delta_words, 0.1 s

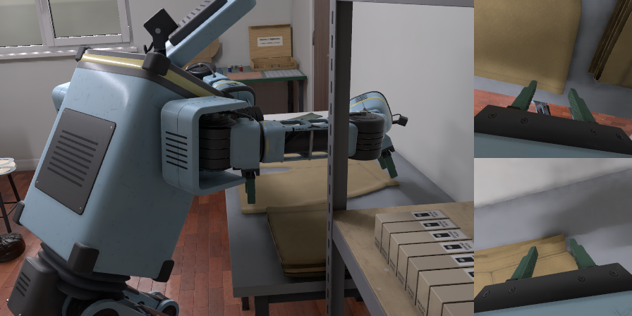R 428 521 1300, 38 92 4, 7 1 -100, 62. L 9 519 1163, 0 100 0, 6 0 -100, 62. Base. Camera 570, -2 34 94, 100 5 0

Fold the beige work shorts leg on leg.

R right 0 L down 3 near 1 cw 1 B500500500
